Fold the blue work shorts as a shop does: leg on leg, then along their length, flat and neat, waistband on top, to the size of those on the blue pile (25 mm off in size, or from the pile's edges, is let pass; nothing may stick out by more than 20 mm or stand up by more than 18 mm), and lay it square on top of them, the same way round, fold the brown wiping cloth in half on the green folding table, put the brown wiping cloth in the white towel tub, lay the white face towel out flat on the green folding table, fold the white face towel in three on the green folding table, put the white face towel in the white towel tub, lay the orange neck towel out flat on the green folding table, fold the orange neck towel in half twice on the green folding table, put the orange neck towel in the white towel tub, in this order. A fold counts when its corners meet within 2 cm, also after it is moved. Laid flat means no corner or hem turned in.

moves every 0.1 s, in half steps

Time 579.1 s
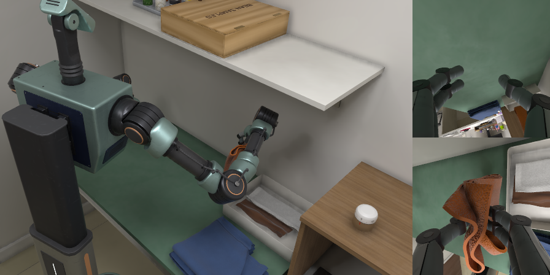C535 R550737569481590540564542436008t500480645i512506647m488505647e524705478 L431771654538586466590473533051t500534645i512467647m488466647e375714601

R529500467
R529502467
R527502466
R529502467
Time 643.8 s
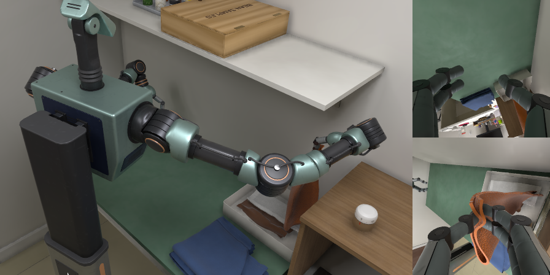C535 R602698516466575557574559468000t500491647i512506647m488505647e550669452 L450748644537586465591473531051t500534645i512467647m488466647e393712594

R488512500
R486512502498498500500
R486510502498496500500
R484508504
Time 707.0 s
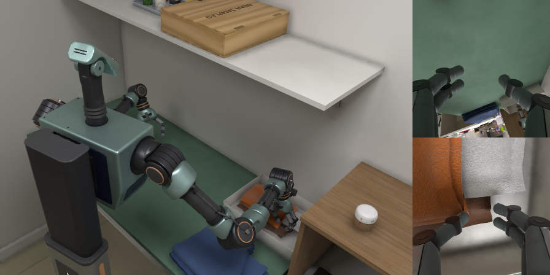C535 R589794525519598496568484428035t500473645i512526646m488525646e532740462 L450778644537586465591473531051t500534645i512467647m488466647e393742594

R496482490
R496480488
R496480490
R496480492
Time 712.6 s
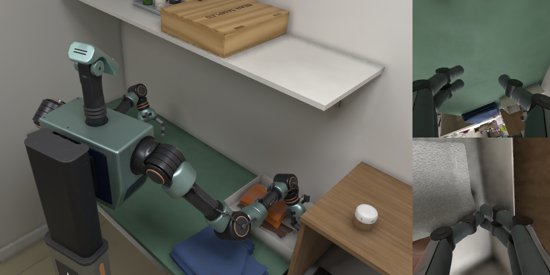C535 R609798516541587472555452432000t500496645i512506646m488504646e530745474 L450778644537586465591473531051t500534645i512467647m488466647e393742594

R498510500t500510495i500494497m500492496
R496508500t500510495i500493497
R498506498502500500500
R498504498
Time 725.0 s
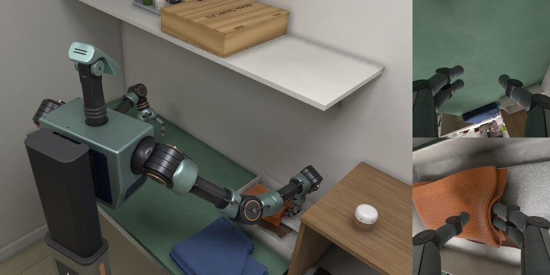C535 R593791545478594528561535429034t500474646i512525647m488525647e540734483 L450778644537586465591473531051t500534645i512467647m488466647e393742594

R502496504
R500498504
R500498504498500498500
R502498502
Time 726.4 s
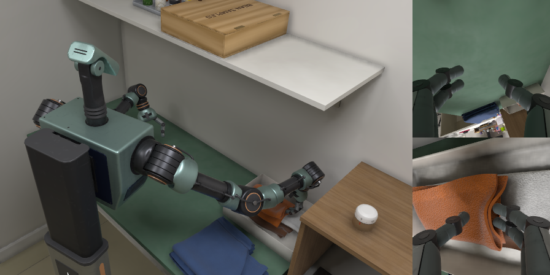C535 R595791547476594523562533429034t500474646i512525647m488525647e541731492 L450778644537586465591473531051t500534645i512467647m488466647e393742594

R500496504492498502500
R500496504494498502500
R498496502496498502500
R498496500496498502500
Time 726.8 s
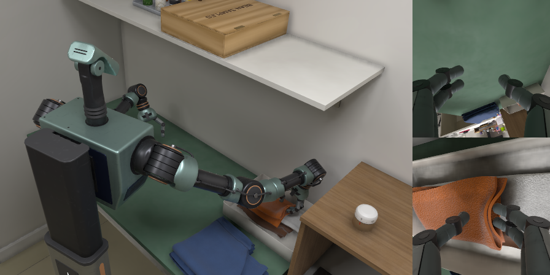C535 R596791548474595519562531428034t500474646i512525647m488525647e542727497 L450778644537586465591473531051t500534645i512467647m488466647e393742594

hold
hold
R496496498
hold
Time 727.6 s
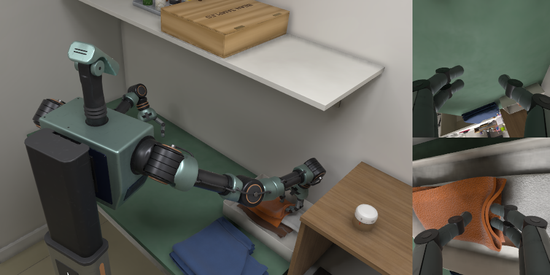C535 R596791549475595518563530428025t500478645i512521647m488521647e542728498 L450778644537586465591473531051t500534645i512467647m488466647e393742594

R498500496t500505500i500495500m500495500
R500500496500500496500t500505500i500495500m500495500
Rt500505500i500495500m500495500
R498500496502502496500t500505500i500495500m500495500
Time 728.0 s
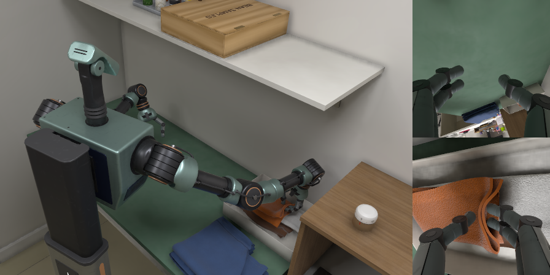C535 R596792548477596518563529428014t500484645i512515647m488515647e541729496 L450778644537586465591473531051t500534645i512467647m488466647e393742594

R500500496502502496500t500505500i500495500m500494500
Rt500505500i500494500m500494500
R500498496500500496500t500505500i500494500m500494500
R498500496t500505500i500494500m500494500
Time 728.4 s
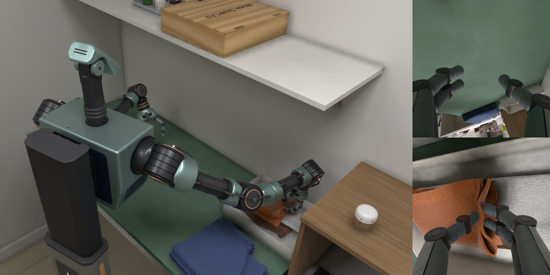C535 R597792548479596519563528428005t500489646i512511647m488510647e541730494 L450778644537586465591473531051t500534645i512467647m488466647e393742594

R498500496502502498500t500506499i500493499m500493499
R500498496502502498500t500502499i500492499m500492499
Ri500491498m500491498
R498498498t500505498i500495498m500495498
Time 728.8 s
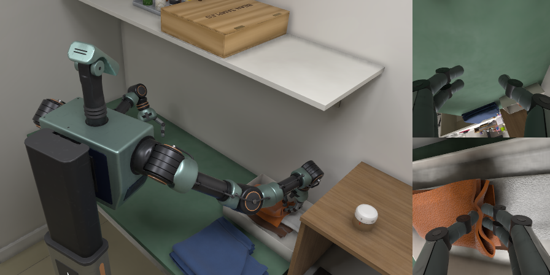C535 R597792547481596520563528427003t500487647i512507648m488506648e541731493 L450778644537586465591473531051t500534645i512467647m488466647e393742594

Rt500510497i500494497m500494497
Rt500514495i500492496m500492496
Rt500514494i500491495m500490495
hold
hold
Ri500490496
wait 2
R494492500502500500500
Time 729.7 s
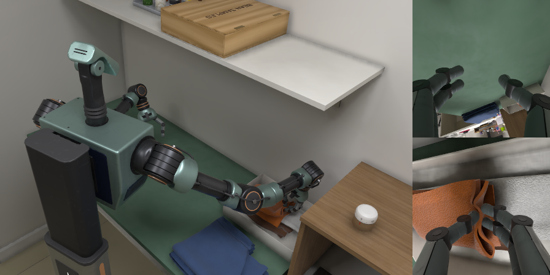C535 R597792547481596520563528427002t500489647i512508648m488507648e541731493 L450778644537586465591473531051t500534645i512467647m488466647e393742594

R492484502504500500500
R492476502506502500500
R490470504510502500500
R488466506512502502500
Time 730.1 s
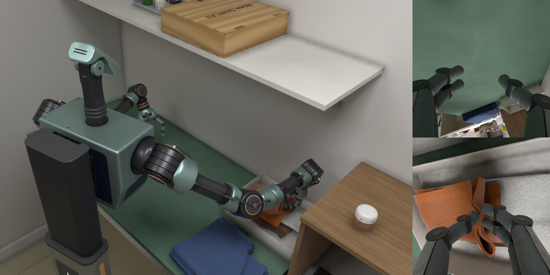C535 R596787548481595526562532429002t500489647i512508648m488507648e541732489 L450778644537586465591473531051t500534645i512467647m488466647e393742594

R486464508512502504500
R486462510510502504500
R484462512510502504500
R480462512510502504500
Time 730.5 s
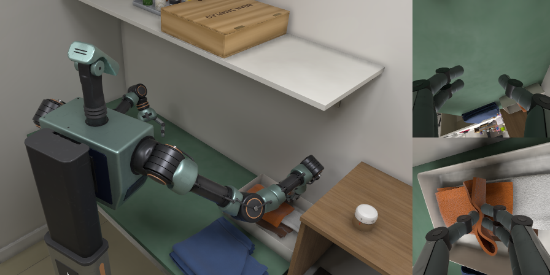C535 R593780551479592534560540430002t500488647i512508648m488507648e541732484 L450778644537586465591473531051t500534645i512467647m488466647e393742594

R480464512510504504500
R480466512508504504500
R480466514508502504500
R480466516508502504500
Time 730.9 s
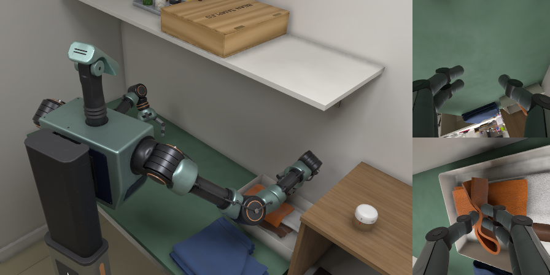C535 R589773555477589540557545432002t500488647i512507648m488507648e542732480 L450778644537586465591473531051t500534645i512467647m488466647e393742594

R478470516
R476470518504502502500
R474472520504502502500
R476474518504502502500
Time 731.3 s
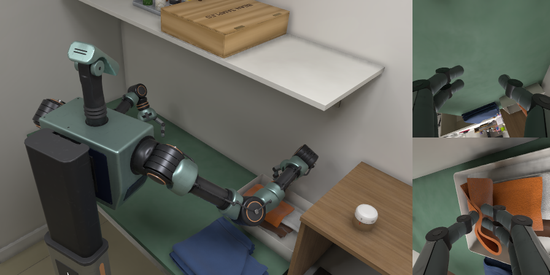C535 R585767558476588542556548432002t500488647i512507648m488507648e542732480 L450778644537586465591473531051t500534645i512467647m488466647e393742594

R478478516504502502500
R484482512
R488488508
R494492504502500500500
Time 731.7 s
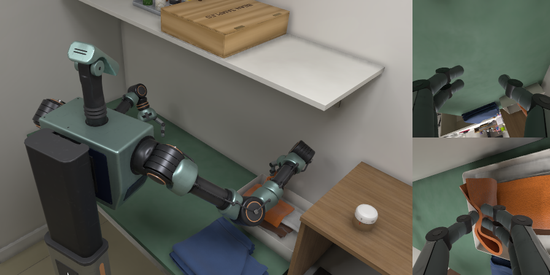C535 R581764561476587544555550433002t500488647i512507648m488507648e541732480 L450778644537586465591473531051t500534645i512467647m488466647e393742594

R496496500
hold
hold
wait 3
R496492500
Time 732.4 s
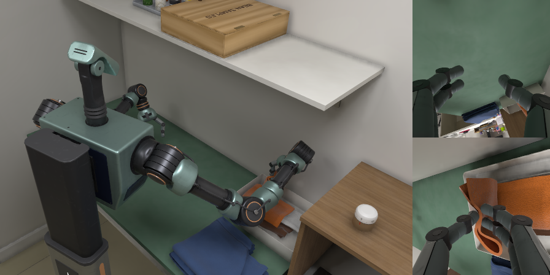C535 R581764561476586544555550433002t500488647i512507648m488507648e541732480 L450778644537586465591473531051t500534645i512467647m488466647e393742594

R494486504
R490480508
R484476510
R482472512
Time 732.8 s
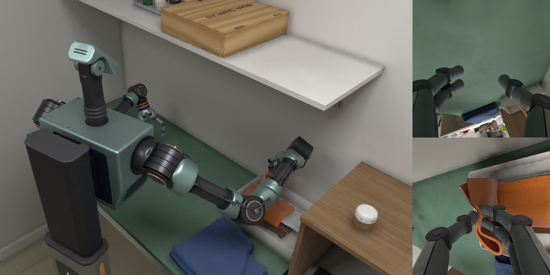C535 R579760564476586544555550433002t500488647i512507648m488507648e541732481 L450778644537586465591473531051t500534645i512467647m488466647e393742594

R480470514
R480470514498500500500
R480470516498500498500
R480472516498500498500
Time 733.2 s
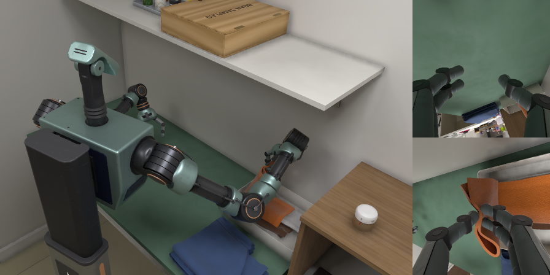C535 R575754567477587543555549432002t500488647i512507648m488507648e541732484 L450778644537586465591473531051t500534645i512467647m488466647e393742594

R480476514498500498500
R486482510498500498500
R490488504498500498500
R494492502
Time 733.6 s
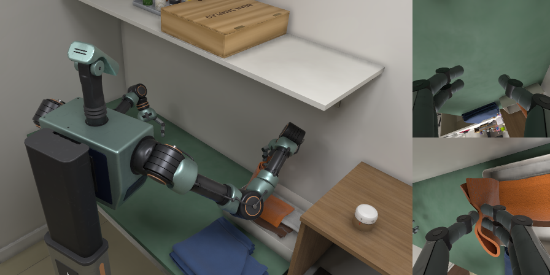C535 R573751569478588542556547431002t500488647i512507648m488507648e541732487 L450778644537586465591473531051t500534645i512467647m488466647e393742594

hold
hold
hold
hold
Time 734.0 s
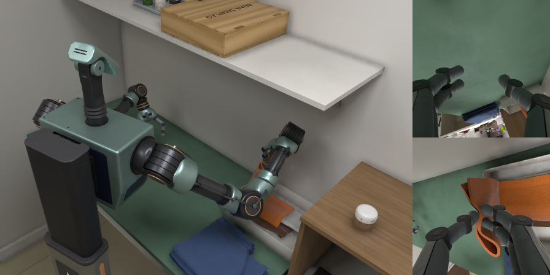C535 R573751569478588542556547431002t500488647i512507648m488507648e541732488 L450778644537586465591473531051t500534645i512467647m488466647e393742594

hold
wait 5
R496502498
R496508498498500498500
R498514498496500496500
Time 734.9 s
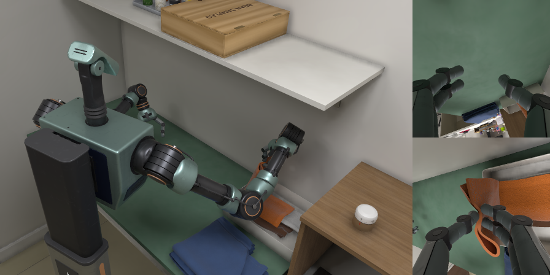C535 R573752569478588541556546431002t500488647i512507648m488507648e540733488 L450778644537586465591473531051t500534645i512467647m488466647e393742594

R498518498496500496500
R498524496494500496500
R498526496494500496500
R500524494494500496500
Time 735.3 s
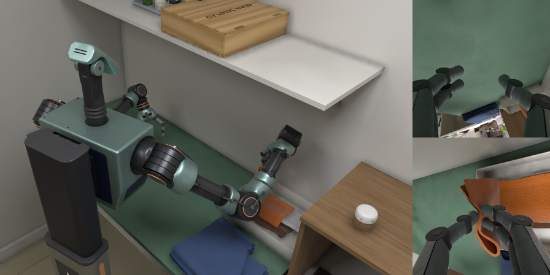C535 R573757569481591538557542429002t500488647i512507648m488507648e539735489 L450778644537586465591473531051t500534645i512467647m488466647e393742594

R504524492492500496500
R508522488492500496500
R510520486494500496500
R512520484494500496500
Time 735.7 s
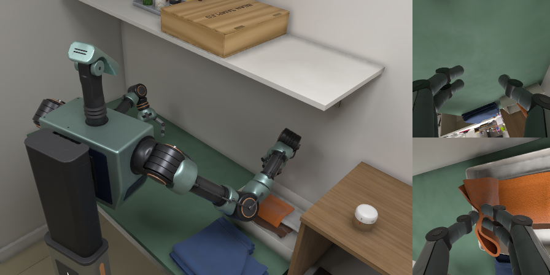C535 R575763567483593533559536428002t500488647i512508648m488507648e538736489 L450778644537586465591473531051t500534645i512467647m488466647e393742594

R512520482
R512520482498498500500
R512518482498498500500
R512518484498498500500
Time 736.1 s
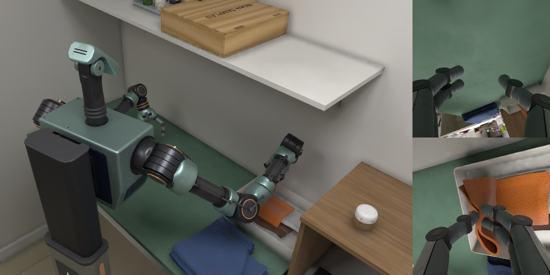C535 R578768563483594531559534427002t500488647i512508648m488507648e538736487 L450778644537586465591473531051t500534645i512467647m488466647e393742594

R512518484
R512516484500498500500
R510512486
R508508490
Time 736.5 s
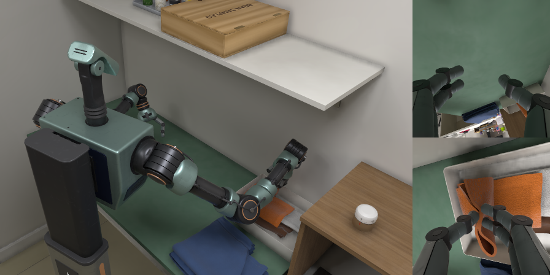C535 R581771560483594530560534428002t500488647i512508648m488507648e538736486 L450778644537586465591473531051t500534645i512467647m488466647e393742594

R504504492
R502502494
hold
hold
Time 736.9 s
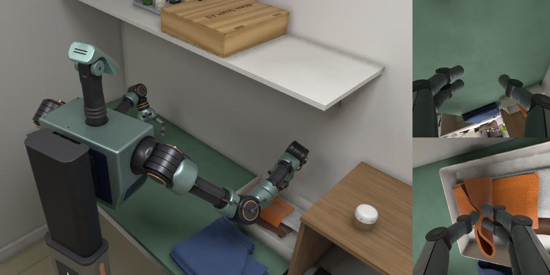C535 R582773559483594530560534428002t500488647i512508648m488507648e538736485 L450778644537586465591473531051t500534645i512467647m488466647e393742594

hold
R496496500
hold
hold
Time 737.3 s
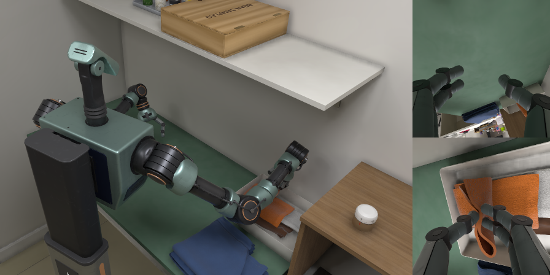C535 R582773559483594530560534428002t500488647i512508648m488507648e538736485 L450778644537586465591473531051t500534645i512467647m488466647e393742594

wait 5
R500500496500500502500
R502504494
R506508490
R508510488502500502500
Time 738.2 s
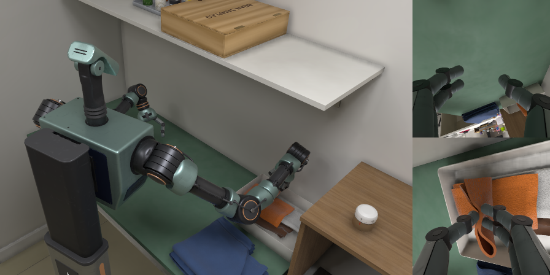C535 R583774558482594530560535428002t500488647i512508648m488507648e539735485 L450778644537586465591473531051t500534645i512467647m488466647e393742594

R510514486
R512516486502498502500
R512516484502498502500
R512516486502500502500
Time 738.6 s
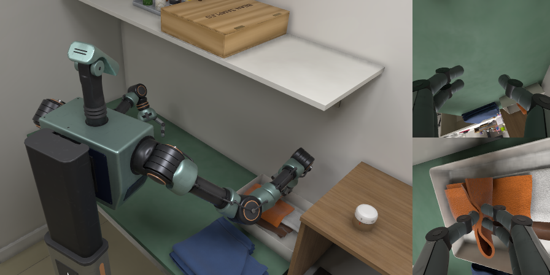C535 R586778555480593531560537429002t500488647i512508648m488507648e539735484 L450778644537586465591473531051t500534645i512467647m488466647e393742594

R512518486502500502500
R510516486502500504500
R512516486502498504500
R512516486500498504500
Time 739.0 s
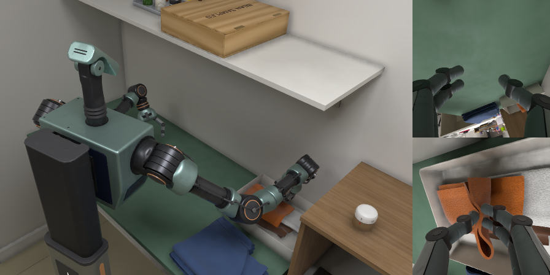C535 R589782553477592532559540430002t500488647i512508648m488507648e540734484 L450778644537586465591473531051t500534645i512467647m488466647e393742594

R512516488500498504500
R510518486500496504500
R510518488
R508518488500498502500
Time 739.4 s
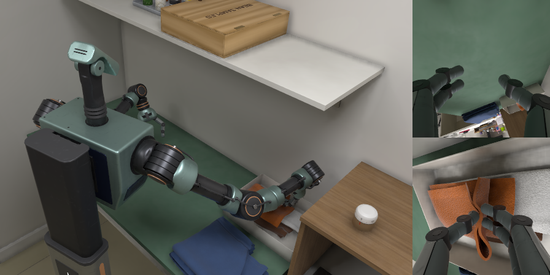C535 R592787550473591532560542431002t500488647i512508648m488507648e541732487 L450778644537586465591473531051t500534645i512467647m488466647e393742594

R508518490
R506516490498498502500
R502512494
R500506496
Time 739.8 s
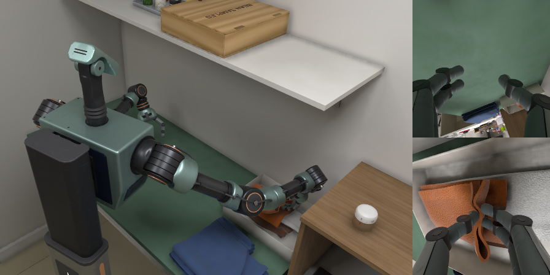C535 R594790548471591531560542432002t500488647i512508648m488507648e542730490 L450778644537586465591473531051t500534645i512467647m488466647e393742594

hold
R498498498
hold
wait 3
R498498498502500500500
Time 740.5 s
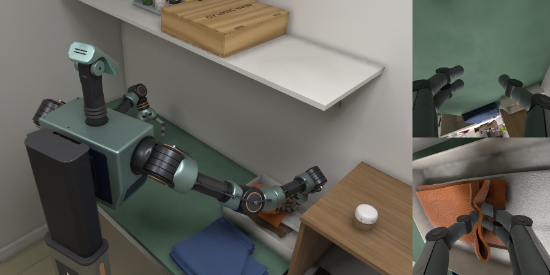C535 R594791548471591531560542432002t500488647i512508648m488507648e542730490 L450778644537586465591473531051t500534645i512467647m488466647e393742594

R500498496
R502498492504502502500
R502498494
R500500494504500500500
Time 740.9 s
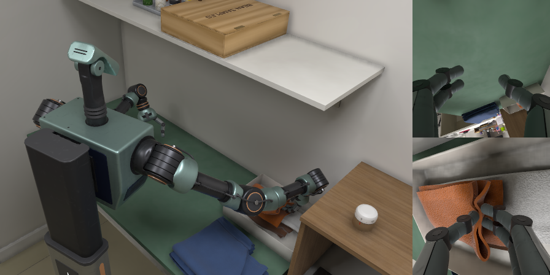C535 R595792547471590533559544432002t500488647i512508648m488507648e542730490 L450778644537586465591473531051t500534645i512467647m488466647e393742594

R500500496
R500498496502500500500
hold
hold
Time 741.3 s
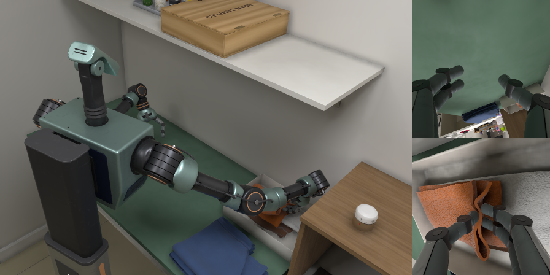C535 R595792547470589534559545433002t500488647i512507648m488507648e542729490 L450778644537586465591473531051t500534645i512467647m488466647e393742594

hold
Rt500511495i500493496m500493496
Rt500501497i500503498m500503498
Rt500489499i500514499m500514499
Rt500485500i500517500m500517500
Rt500485500i500515500m500516500
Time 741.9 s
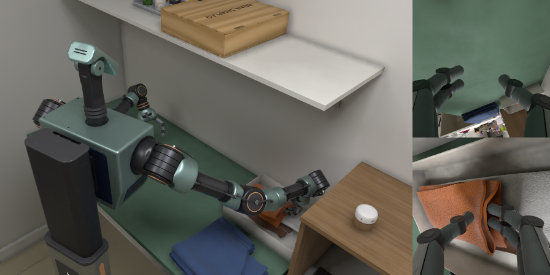C535 R595792547470589534559545433025t500478646i512520647m488520647e542729490 L450778644537586465591473531051t500534645i512467647m488466647e393742594

Rt500493500i500508500m500508500
hold
hold
hold
R498498496498502498500
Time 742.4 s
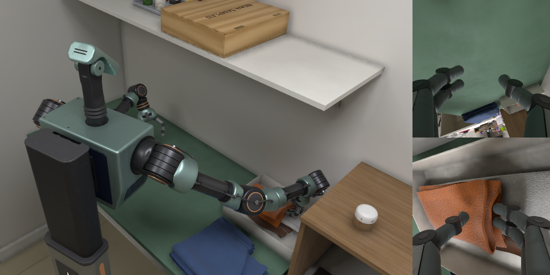C535 R595792547471589534559545433035t500473646i512525647m488525647e542729490 L450778644537586465591473531051t500534645i512467647m488466647e393742594

R500496494494502494500
R500496494492500490500
R500496494490500488500
R500494496488502488500
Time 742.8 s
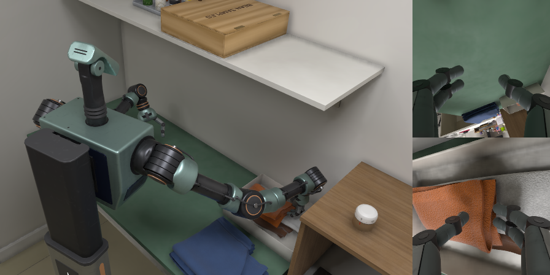C535 R596792546478593528561536430035t500473646i512525647m488525647e541731488 L450778644537586465591473531051t500534645i512467647m488466647e393742594

R500494496488500488500
R500496494492500492500
R500496494496500494500
R500496494498500496500
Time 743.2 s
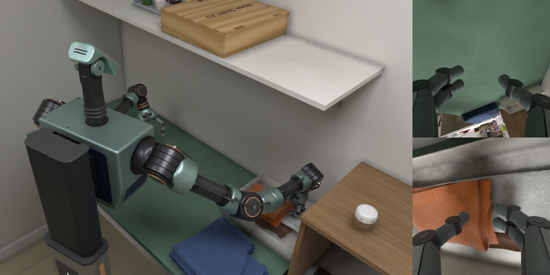C535 R597792545483596523563529428035t500473646i512525647m488525647e540733487 L450778644537586465591473531051t500534645i512467647m488466647e393742594

R500496494498500496500
R500496494498502496500
R500496496498502496500
R500496496
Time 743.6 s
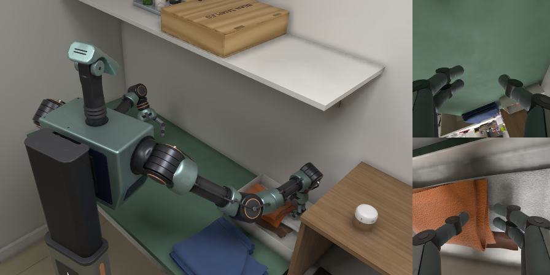C535 R598791544486597522563526427035t500473646i512525647m488525647e540733485 L450778644537586465591473531051t500534645i512467647m488466647e393742594

hold
hold
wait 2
R498492500500500498500
R496484500
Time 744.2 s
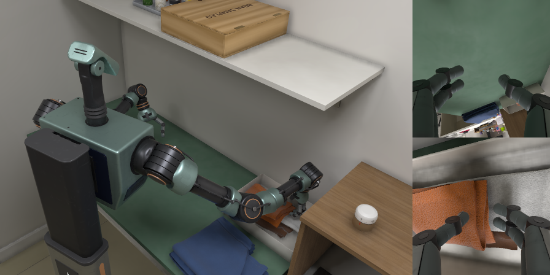C535 R598791544487597522563526427035t500473646i512525647m488525647e540733485 L450778644537586465591473531051t500534645i512467647m488466647e393742594

R496476500500500496500
R494472502498500494500
R492470504498500494500
R490468506498502492500
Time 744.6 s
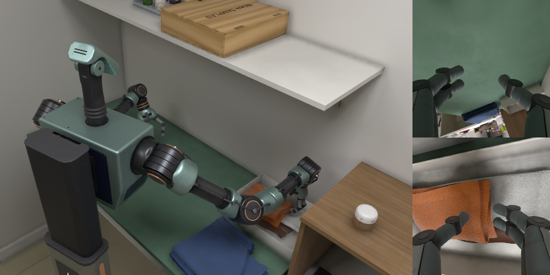C535 R597785545491597521564522426035t500473646i512525647m488525647e540734483 L450778644537586465591473531051t500534645i512467647m488466647e393742594

R486470510498502490500
R482472512496500490500
R478474516496500490500
R474478518496502490500
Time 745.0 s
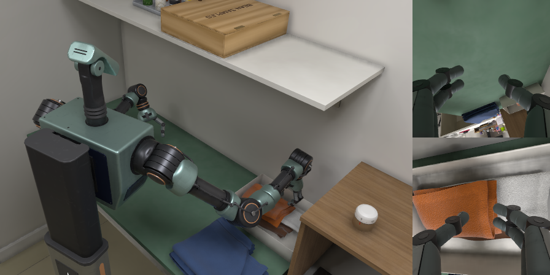C535 R594779548499598518565515425035t500473646i512525647m488525647e539735481 L450778644537586465591473531051t500534645i512467647m488466647e393742594

R472482517496502490500
R474484516496500492500
R478488514498500494500
R484494510498500496500
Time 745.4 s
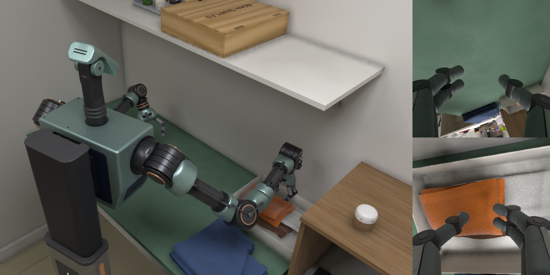C535 R589777551505599516565509425035t500473646i512525647m488525647e537738482 L450778644537586465591473531051t500534645i512467647m488466647e393742594

R490496504
R496496500
hold
hold
hold
